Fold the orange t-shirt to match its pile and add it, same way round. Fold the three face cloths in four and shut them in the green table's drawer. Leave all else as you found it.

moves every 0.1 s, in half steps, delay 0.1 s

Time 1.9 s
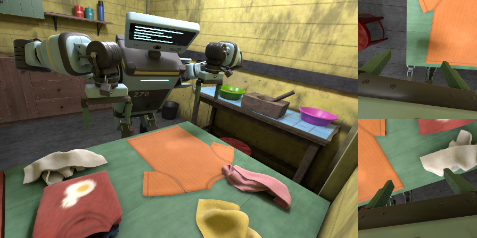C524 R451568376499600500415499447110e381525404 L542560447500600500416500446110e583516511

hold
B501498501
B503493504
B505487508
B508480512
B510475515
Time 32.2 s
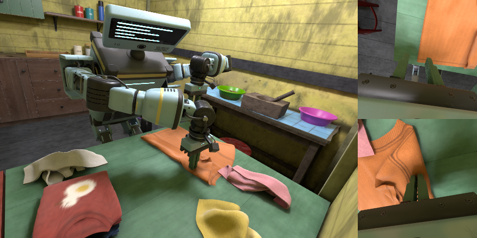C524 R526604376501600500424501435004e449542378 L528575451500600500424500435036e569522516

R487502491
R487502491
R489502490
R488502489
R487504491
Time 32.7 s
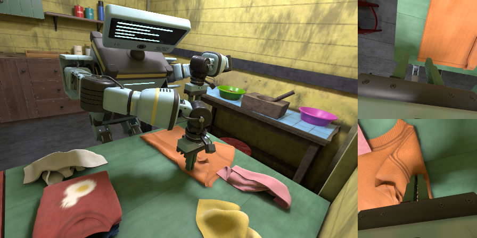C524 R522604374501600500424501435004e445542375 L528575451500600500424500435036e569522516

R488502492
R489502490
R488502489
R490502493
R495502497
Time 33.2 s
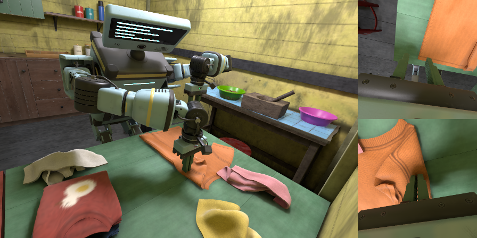C524 R519604372501600500424501435004e442542373 L528575451500600500424500435036e569522516

hold
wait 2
R498504499504500497500
R498504499508500493500
R498504499514500487500
R500506500516500481500
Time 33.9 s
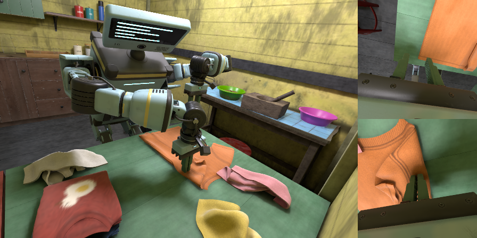C524 R519604372505600504424506435004e439544370 L528575451500600500424500435036e569522516

R498506499520500479500
R498506499522500475500
R499508497522500475500
R499508497522500475500
R500510500521500477500
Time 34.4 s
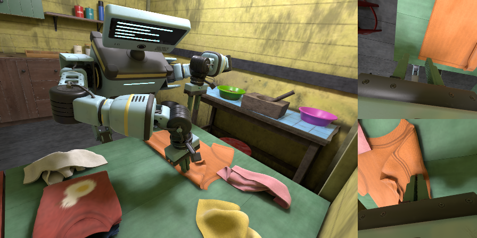C524 R519603372524595520428531438004e429549365 L527575451500600500424500435036e569522516

R500510500520500479500
R501510498514500485500
R501510498510500489500
hold
hold
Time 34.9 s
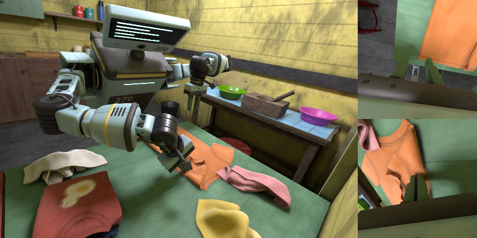C524 R519603372539585534435552444003e421556363 L527575451500600500424500435036e569522516

R500512500
hold
L502502496500500500497
R500510500 L504504488499500502500
L505506480495500504497e499500497
R498508499 L509506469494500508500
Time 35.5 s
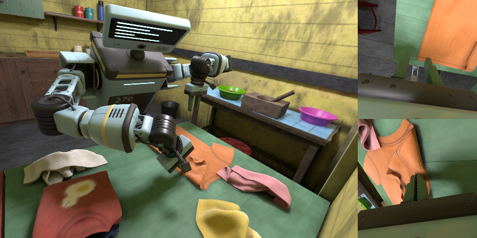C524 R519603372540585534436553444003e420556362 L528575449499600499424499435030e569522515

L511508456492500512494
L511512447489500512500
L511514443486500513495
L509514442486500513500
L508516441488500514494
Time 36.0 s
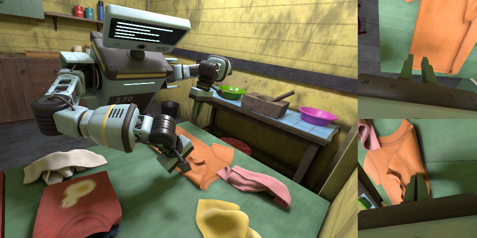C524 R519603372540585534436553444003e420556362 L531578437488599490425484435019e570526512

L506516440488500514500
L505514442486500513496e498516477
L502514443486500513500
L500514442486500513500
L502516443488500514500
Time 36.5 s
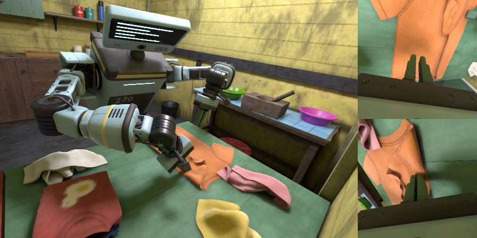C524 R519603372540585534436553444003e420556362 L532583419474594478429466439008e570534504

L502516443488500514500
L499514441490500511500
L495514439491500509503
L493514438492498507503
L493514438494498508497e484512456
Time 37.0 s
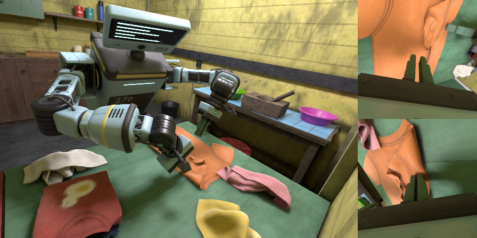C524 R519603372540585534436553444003e420556362 L531587404465589471432454442011e569539496

L491512437494500508500
L491514439492500507500
L487518442492500507500
L484520447492500507500
L479524453495500506500
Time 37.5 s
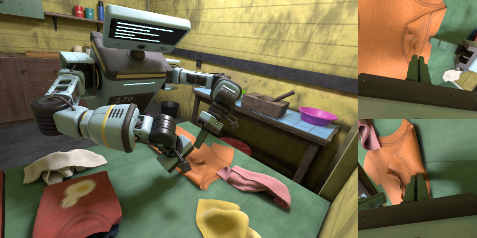C524 R519603372540585534436553444003e420556362 L528591387458584465436445446002e562546482

L475528460495498504500
L479534471
L484538483499500502500e489516486
L493534492e494510495
L497526496
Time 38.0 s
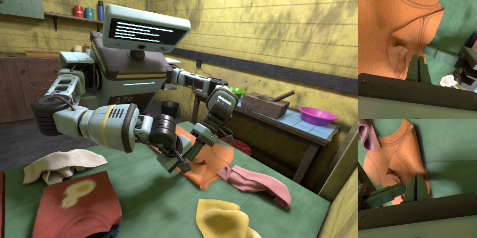C524 R519603372540585534436553444003e420556362 L523599380456582463438443447002e559550477

L501514498
hold
hold
hold
L504500502
L508502506
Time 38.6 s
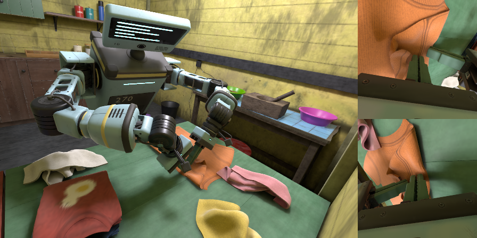C524 R519603372540585534436553444003e420556362 L523602380456582463438443447002e559552476

R500510500 L512502511
L516502513501500498500
R498508499 L520502514505500496500
L521502515507500490500
L523502516511500488500
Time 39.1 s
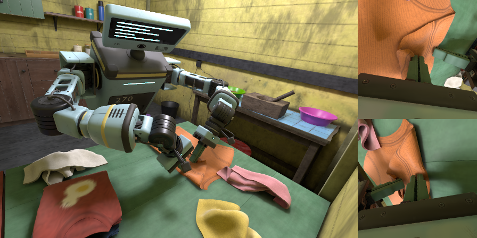C524 R519603372540585534436553444003e420556362 L527602383459584464436445445002e560551479

L523502516511500488500
L523502516511500488500
L523502516512500486500
L521502515511500488500
L523500516510500489500
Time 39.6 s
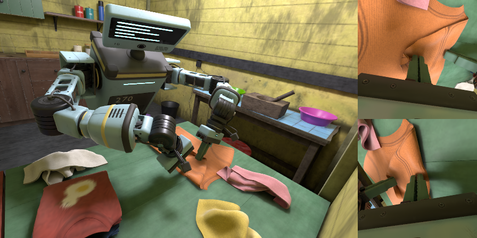C524 R519603372540585534436553444003e420556362 L533602388470591473431459441002e560547479

L525500517509500491500
L523502516506500492500e503482504
L523502516506500492500
L523500516506500492500
L523502516508500493500
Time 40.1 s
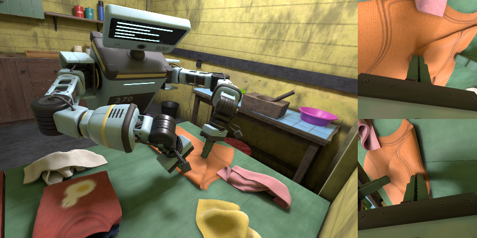C524 R519603372540585534436553444003e420556362 L541602393478596480427470438002e561543480

L523502516508500493500
L521502515506500492500
L521500515506500492500
L520498517505500494500
L519492516
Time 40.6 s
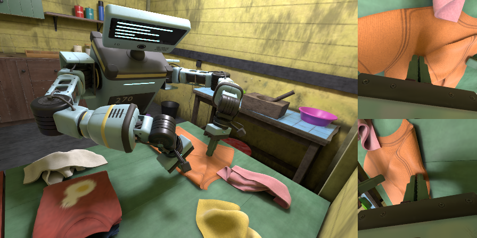C524 R519603372540585534436553444003e420556362 L546602397484598486426479436002e562541481

L516486517
L514484516500500500505
L513484518501500498500
L515484519505500496505
L518484518505500494500
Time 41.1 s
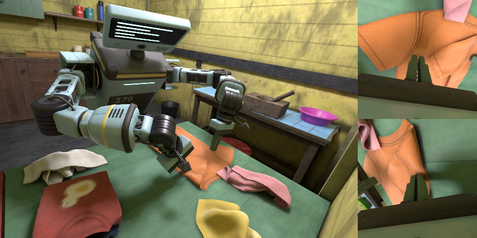C524 R519603372540585534436553444003e420556362 L551598403486598487426481436008e564538486

L516486517508500493504
L516488517509500491500e497478501
L516488517509500491504
L516486517507500490500
L517486515507500490503
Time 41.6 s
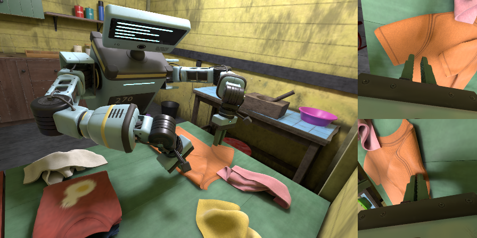C524 R519603372540585535436553444003e420556362 L555594408493600494425491435016e564534487

L515486514506500492500
L513490514507500495500
L512492511505500496500
L508494506505500496500
hold
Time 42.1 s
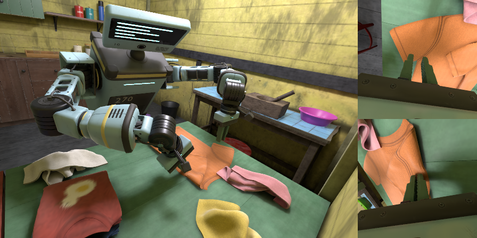C524 R519603372540585534436553444003e420556362 L558591411500600499424499435019e564532488

hold
hold
R496498498498500504500 L502502501500498500500
R494486499494500508500 L506502501500496500503
R492472503490500511500 L508500502500494500500
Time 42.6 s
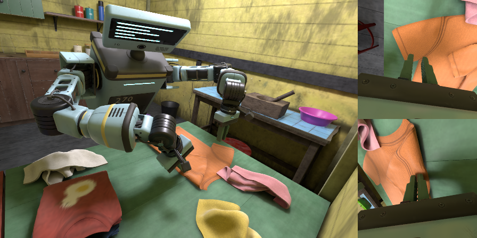C524 R518601372538587533434550444004e421555362 L559591411500600500425500434022e564531488

R492462507488500514504 L510500503500492500500
R491466513487500516500 L512500504500490500500
R490476524488500514504 L512502504500490500500
R486482536488500514500e509466505 L512502504500490500500
R484484546488500514503e511466505 L512502504500488500503
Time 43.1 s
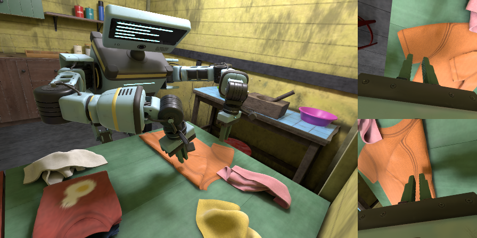C524 R516594376527593524429536439010e423547363 L562591412500600500431500428022e564531489

R484484554489500512500e511470505 L512500504500488500500
R484488562489500512503e516470508 L510502503500490500500
R483488568488500514500 L510500503500490500500
R483490572490500515503 L510502503500488500500
R484492575491500513500 L508504502500488500500
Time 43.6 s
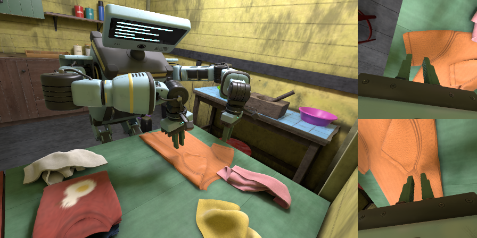C524 R511590392515598513425520436019e427539365 L565592413500600500439500421025e565531490

R484492575489500512503 L508502502500490500503
R484494575488498514500 L508502502500490500500
R488498572488498514500 L508504502500488500500
R492498568492500512500e545476532 L506504501500488500500e499502502
R493500566493500510500 L506504501500490500500
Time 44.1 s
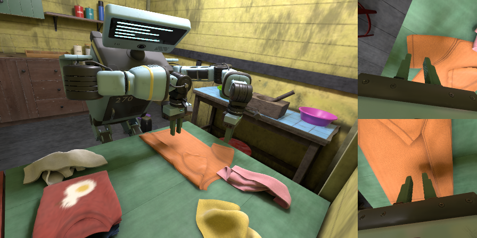C524 R508589414502600502424503435022e440531373 L567593414500600500449500414028e565532490

R496500565 L505502503500490500500
R501502568499500502503 L505502503500488500503
R504504572 L504506502500488500500
R508506573 L504506500500490500500
R509508574 L504506500500490500500e499496502
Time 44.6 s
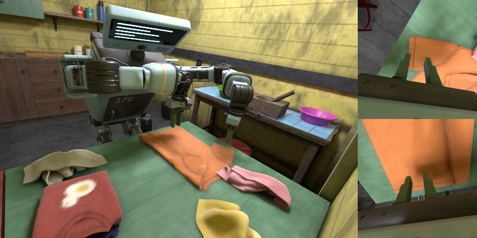C524 R508589433500600500424500435025e451530382 L568594414500600500458500409031e565533491

R511510571 L502506501500488500500
R511514566 L500506500500488500500
R510516559 L500508500500490500500
R511516548 L500510500500494500500
R511520539 L500514500
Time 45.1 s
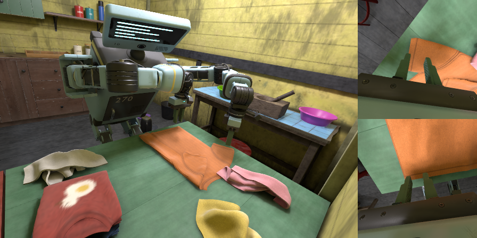C524 R511593449500600500424500435025e459531391 L568595414500600500466500406031e565533491

R509528527 L500520500500498500500
R507536517 L500524500
R504536509e509514509 L500522500
R502528505e504508505 L500514500
R502514501 L500506500
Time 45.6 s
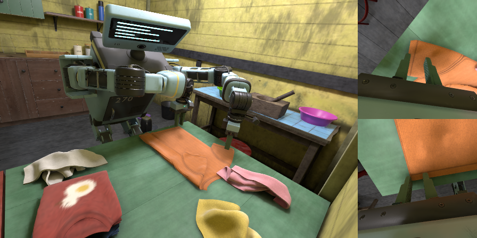C524 R513601455500600500424500435025e464535396 L568601414500600500467500406031e566536490

hold
R500500500
hold
R500500500 L500502500
R501506498 L501508498
R501512498 L499516497
R501514498 L499520497
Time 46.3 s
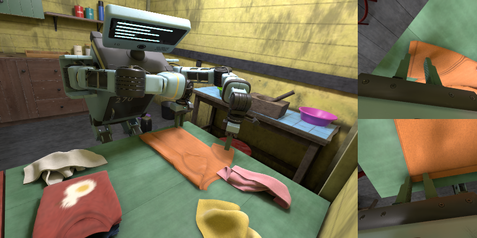C524 R513602455500600500424500435025e464536396 L568602414500600500467500406031e566536490

R501514498 L499518497
R501512498500500500497 L499512497
L500512500
L500510500
R503508499 L500508500
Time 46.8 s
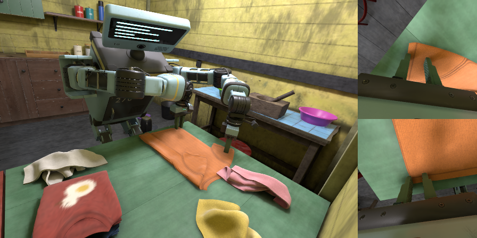C524 R513604455500600500424500435022e464537396 L568604414501600500467500406031e566538490

R501506498
hold
R503506499500500500503
R501506498500500500490 L500506500499500502497
R501506498500500500497 L499506497
R499506497 L499508497500500500492
L499508497
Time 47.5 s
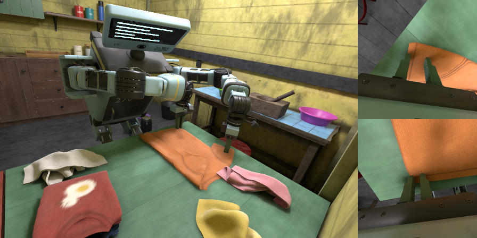C524 R513604455500600500424500435020e464537396 L568604414500600500467500405031e566538489

R497506496500500500494 L497506496
L497508496500500500497
R498508499500500500497 L497508496499500502493
R498508499 L499506497
R499506497500500500497 L499506497500502500497
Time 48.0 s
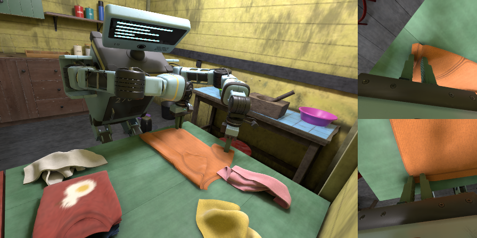C524 R513604454500600500424500435013e464537396 L568604413500600500467500405016e565538489

R497506496 L498508495
R496506498502500501497 L497508496500500500497
L499508497
R499506497500500500504 L499506497499500502497
L497508496
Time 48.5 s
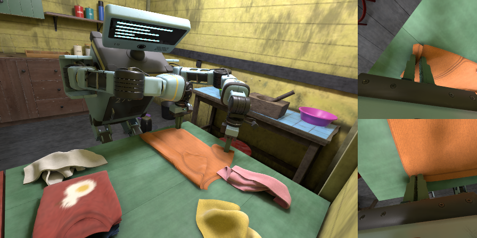C524 R512604454500600500424500435004e464537395 L568604412501600500467500406010e565538488

R497508496500500500497 L499508497500500500497
R497506496499500502497 L498506495
R497506496
L499508497
R496506498 L499508497
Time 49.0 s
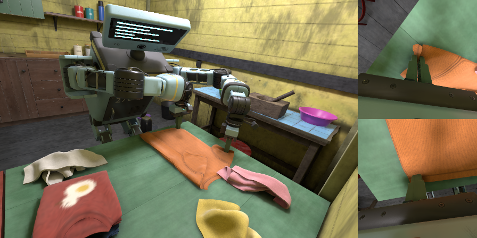C524 R512604454500600500424500435000e463537395 L567604411501600500467500406004e565538488

hold
hold
R499508497
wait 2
R501494498500500500500
R501490498500500500514
R501492498
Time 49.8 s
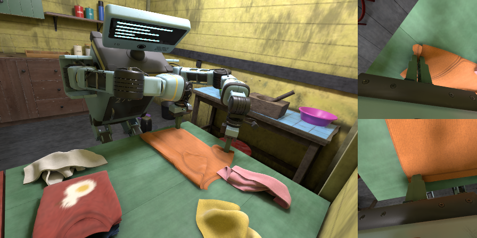C524 R512604453500600500424500435000e463537395 L567604411501600500467500406004e565538487

R500494500500500500519
R502496501
R503498499
hold
R501500498500500500507
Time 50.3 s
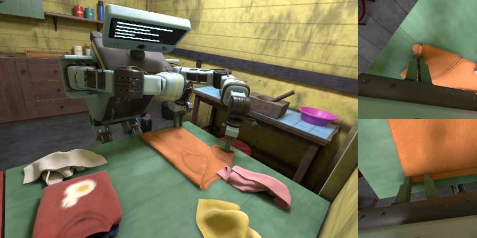C524 R512602453500600500424500435027e463536395 L567604411501600500467500406004e565538487

hold
hold
hold
R502504501
R504510502
R504514500
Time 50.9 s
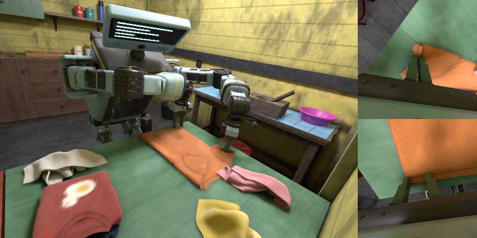C524 R512603454500600500424500435034e463537395 L567604411501600500467500406004e565538487

R503516499
R503514499
R502512501
R500510500
R501508498
hold
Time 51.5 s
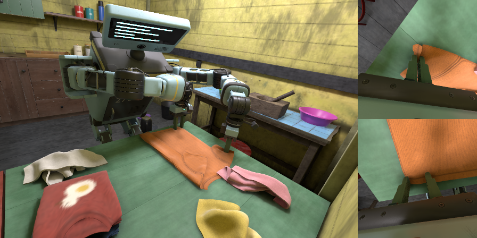C524 R513604454500600500424500435034e464537395 L567604411501600500467500406004e565538487

R502506501
R500506500502500501495
hold
R499506497500500500490
R497506496500500500490
hold
R497506496
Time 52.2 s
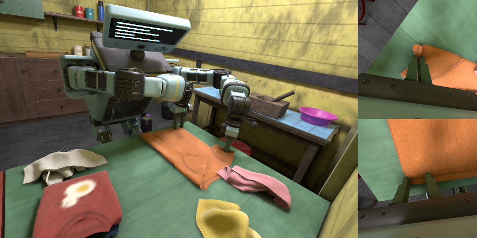C524 R513604453499600500424500435031e464538395 L567604411501600500467500406004e565538487

R497506496500500500493
hold
R499506497500500500497
R497506496
R497506496500500500496
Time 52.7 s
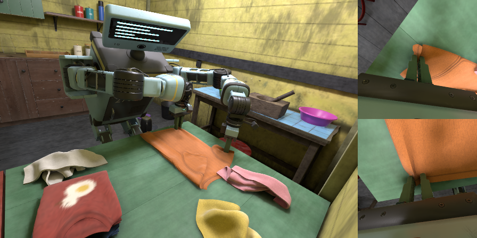C524 R512604453499600500424500435014e463538394 L567604411501600500467500406004e565538487

R497506496
R497506496500500500497
hold
R497508496500500500497
R497506496
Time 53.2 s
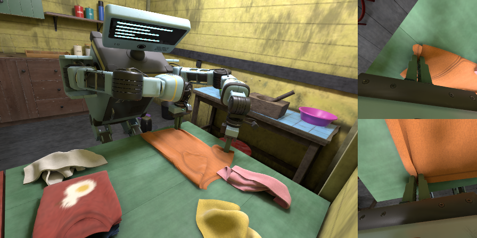C524 R511604452500600500424500435007e463538394 L567604411501600500467500406004e565538487

R496506495
hold
hold
hold
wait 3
Le504524502
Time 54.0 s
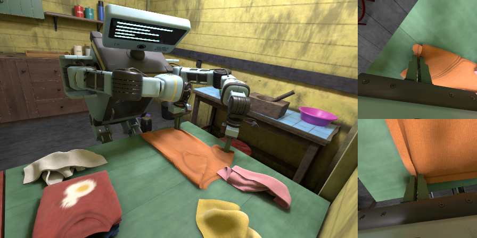C524 R511604452500600500424500435004e462538393 L567604411501600500467500406004e565538487

Le505538503
L500506500e504536505
Le503534504
Le501530498
R497504496500500500500 L500500500502504501500
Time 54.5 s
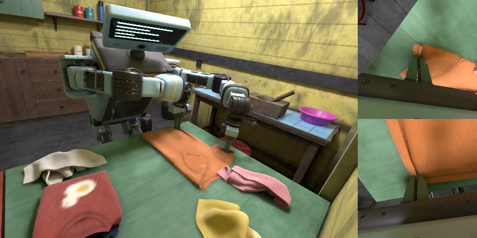C524 R511604452500600500424500435004e462537393 L567604411500600500467500406004e566547488

R497498496504500497500 L500494500503506499500
R497492496505500496500 L498484499503510499500
R497486496505500494500 L496474498504514497500
R496482498506500492500 L495470497504516497500
R496482498506500492500 L491470495504516497500
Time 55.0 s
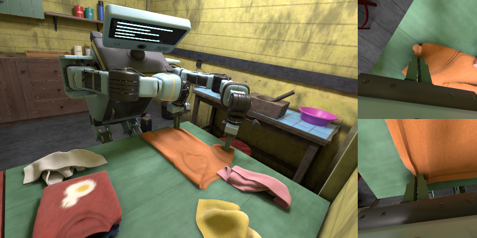C524 R510602451504600504424505435004e460537390 L567600411502600502459503409004e565545487

R495484497506500492500 L490468493504516497500
R494484495507500490500 L490470493504516497500
R494484495509500491500 L488472492505516496500
R492486494508500493500 L486474488505518496500
R491488491506500492500 L483476485504518497500
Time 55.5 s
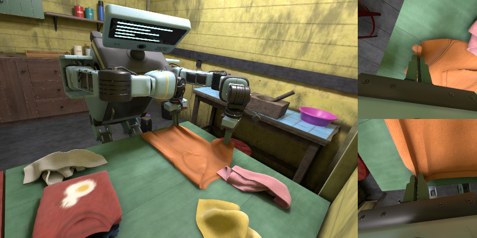C524 R509597450512599511425516436004e455536384 L564592409505600505445507416004e563541483

R489488490507500490500 L481476484505516498500
R488490492509500491500 L480478483505516498500
R489490490508500493500 L480480483504518497500
R489492490506500492500 L478482482505518496500
R489494490506500492500 L476482481506516496500
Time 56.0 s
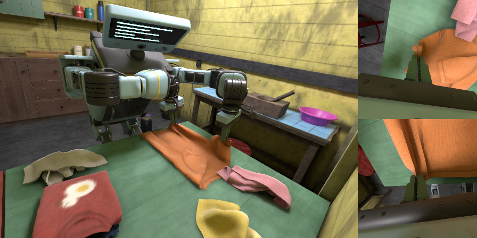C524 R506594448520596517427526437004e448537378 L559586404509599508433512427004e558538477

R488496489509500491500 L475486478505516498500
R488496489509500491500 L475490478505518498500
R488500489506500492500e469504477 L475494478505518498500
R488502489506500492500 L475498478505516498500
R488502489506500492500 L475500478505516498500
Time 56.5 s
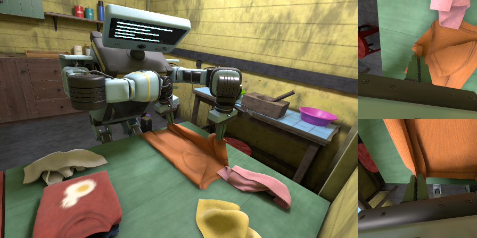C524 R502594445528593524429536439004e440539372 L552583398512599512422517439004e552535469

R488504489509500491500 L473500477505516498500e470490471
R489504490509500491500 L472500477505516498500
R488506492506500492500 L472500477505518498500
R491506491506500492500 L475502478505518498500
R491508491508500493500 L477504479505516498500
